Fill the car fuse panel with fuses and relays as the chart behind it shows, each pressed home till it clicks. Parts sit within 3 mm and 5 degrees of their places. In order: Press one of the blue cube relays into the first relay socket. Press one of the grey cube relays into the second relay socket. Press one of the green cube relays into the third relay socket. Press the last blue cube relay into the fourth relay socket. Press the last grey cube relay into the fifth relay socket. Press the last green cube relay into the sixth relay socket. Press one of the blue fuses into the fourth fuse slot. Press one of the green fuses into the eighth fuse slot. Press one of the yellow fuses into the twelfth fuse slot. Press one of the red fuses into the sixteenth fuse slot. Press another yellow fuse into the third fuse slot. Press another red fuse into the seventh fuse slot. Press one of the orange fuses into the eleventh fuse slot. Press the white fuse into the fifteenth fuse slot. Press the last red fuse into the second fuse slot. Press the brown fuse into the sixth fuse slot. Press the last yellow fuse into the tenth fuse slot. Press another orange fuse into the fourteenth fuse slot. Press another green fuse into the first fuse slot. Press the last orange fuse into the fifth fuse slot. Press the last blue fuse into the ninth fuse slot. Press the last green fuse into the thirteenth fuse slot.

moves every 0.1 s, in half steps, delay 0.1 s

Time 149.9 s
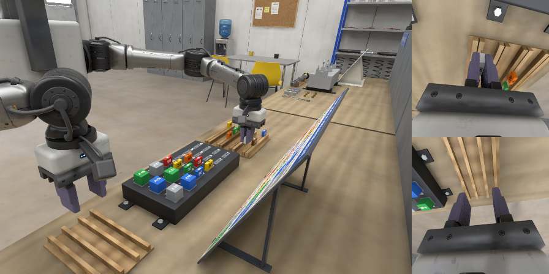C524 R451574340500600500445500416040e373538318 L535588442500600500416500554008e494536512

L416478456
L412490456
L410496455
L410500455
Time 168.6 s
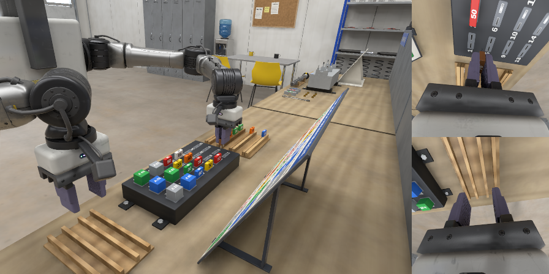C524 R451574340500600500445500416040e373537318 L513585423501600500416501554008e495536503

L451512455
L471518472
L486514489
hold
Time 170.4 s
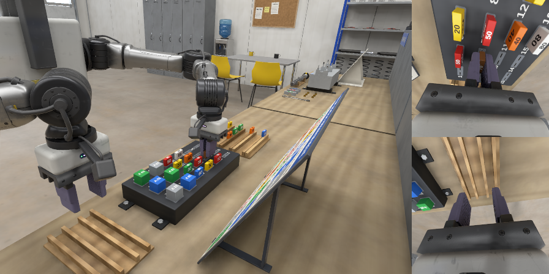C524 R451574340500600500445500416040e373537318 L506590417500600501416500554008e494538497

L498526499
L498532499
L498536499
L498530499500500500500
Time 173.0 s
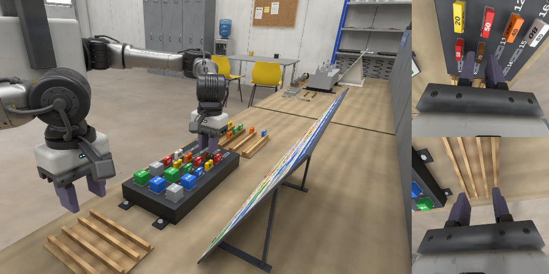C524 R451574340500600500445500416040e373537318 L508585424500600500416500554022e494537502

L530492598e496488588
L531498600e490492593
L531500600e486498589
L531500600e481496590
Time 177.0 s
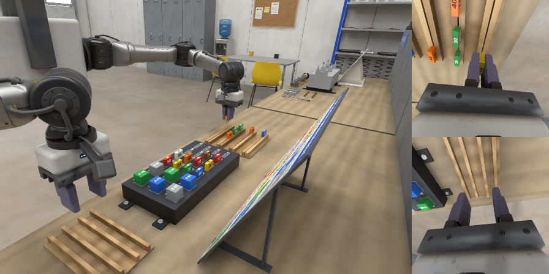C524 R451574340500600500445500416040e373537318 L524586483500600500416500554008e480535552

L460492403e533498440
L460496403e531494439
L458498402
L458500402
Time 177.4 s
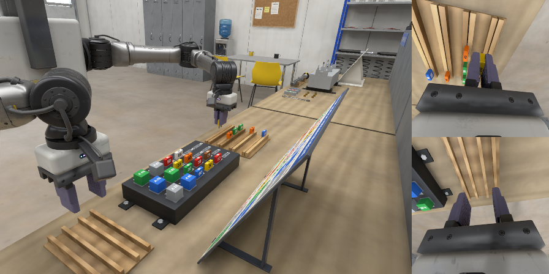C524 R451574340500600500445500416040e373537318 L516585462500600500416500554008e487535539

L457502404
L458500405
L460500403e520502416
L460500403e517498414
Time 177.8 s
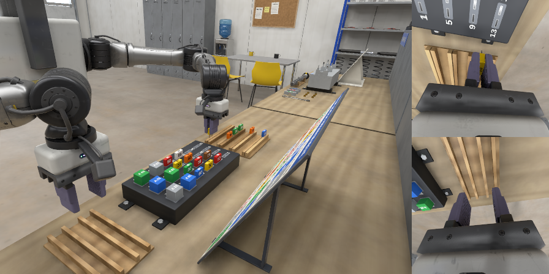C524 R451574340500600500445500416040e373537318 L506585441500600500416500554008e493536521

L462502407e511502415
L464504415e507502422
L472512440
L483518463
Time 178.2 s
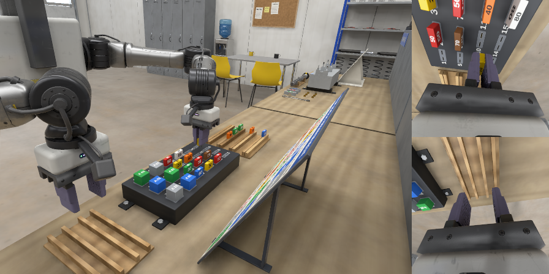C524 R451574340500600500445500416040e373537318 L499586423500600500416500554008e494536505

L494514484
hold
hold
hold
hold
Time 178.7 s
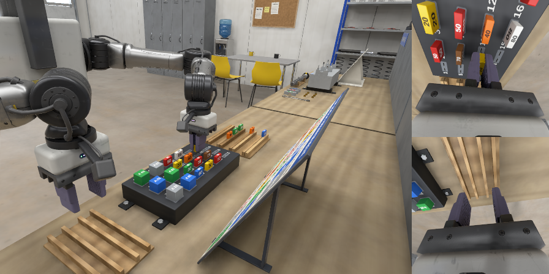C524 R451574340500600500445500416040e373537318 L498588421500600500416500554008e494537503

L500502500
L500506500
L500508500
L500512500
L500514500
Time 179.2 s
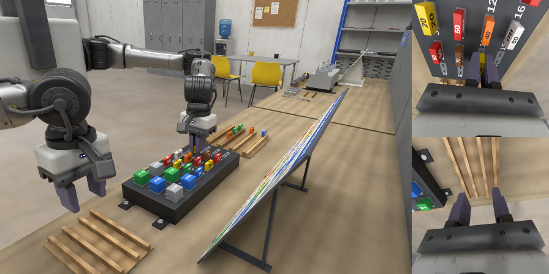C524 R451574340500600500445500416040e373537318 L498590421500600500416500554008e494538503

L500510500
hold
hold
L500514500
L500524500
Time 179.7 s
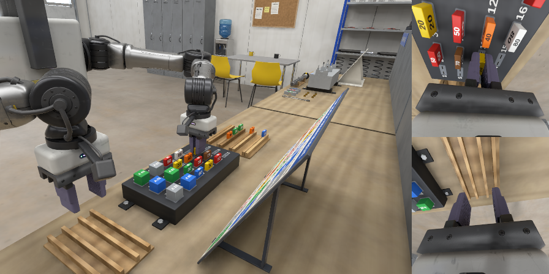C524 R451574340500600500445500416040e373537318 L498591421500600500416500554008e494539502

L500528500
L499528502
L499528502
hold
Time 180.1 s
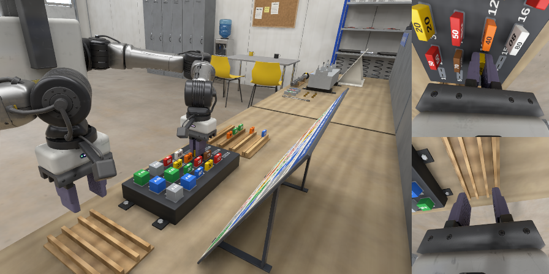C524 R452574340500600500445500416040e373537318 L498592421500600500416500554008e494540502

hold
L499516502
L499504502
L500500500
L500496500
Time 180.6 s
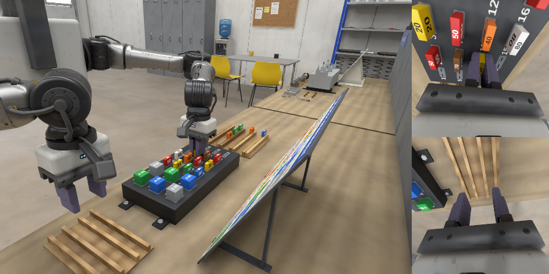C524 R451574340500600500445500416040e373537318 L498592421500600500416500554008e494540503

hold
hold
L500496500500500500514
hold
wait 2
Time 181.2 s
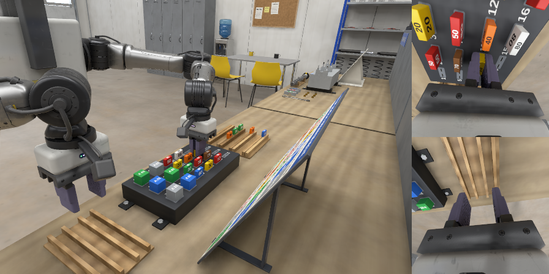C524 R451574340500600500445500416040e373537318 L498592421500600500416500554008e494540502

hold
hold
hold
hold
L504482505
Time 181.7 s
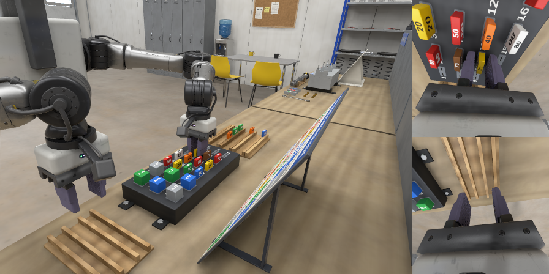C524 R451574340500600500445500416040e373537318 L498591421500600500416500554022e494539503

L508464514
L525468539
L543486567
L549494583e494488572
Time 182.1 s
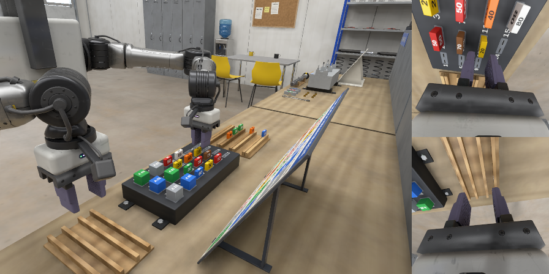C524 R451574340500600500445500416040e373537318 L503586429500600500416500554022e494537510

L550498586
L552500583
L552502583
L552500585
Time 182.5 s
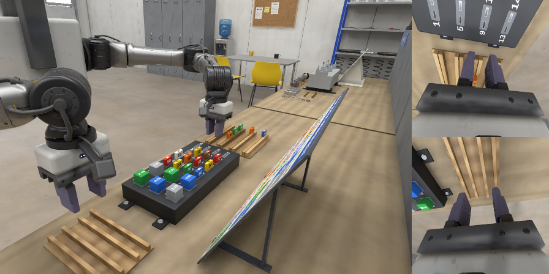C524 R451574340500600500445500416040e373537318 L514586447500600500416500554022e491536526

L552502585
L549506579
L543512570e485496543
L530520550
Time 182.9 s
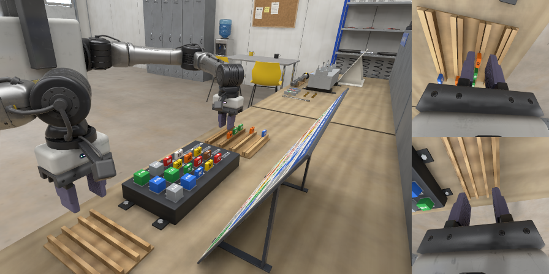C524 R451574340500600500445500416040e373537318 L525587465500600500416500554022e488536538

L516524527
L506516509
L502506501
hold
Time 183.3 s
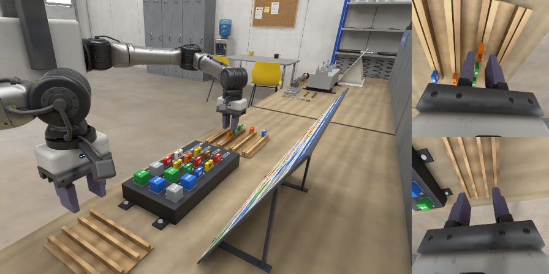C524 R451574340500600500445500416040e373537318 L527590469500600500416500554022e487536539

hold
L500512500
L498526499
L498536499
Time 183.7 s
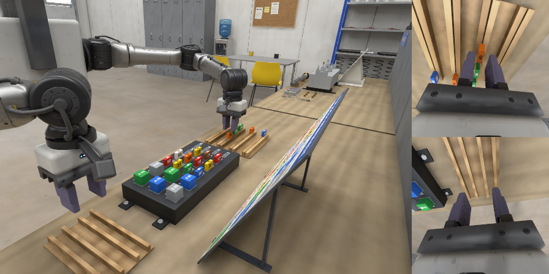C524 R451574340500600500445500416040e373537318 L527593469500600500416500554022e487537539

L500536500
L500524500
hold
hold
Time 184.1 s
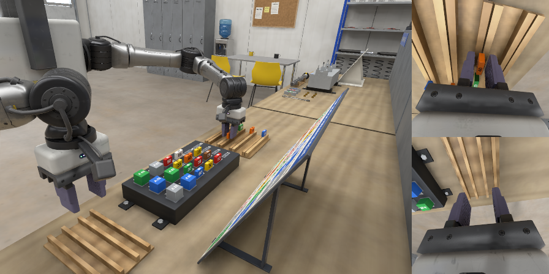C524 R451574340500600500445500416040e373537318 L527598468500600500416500554022e487539539

L502500501
L502500501500500500478
hold
hold
hold
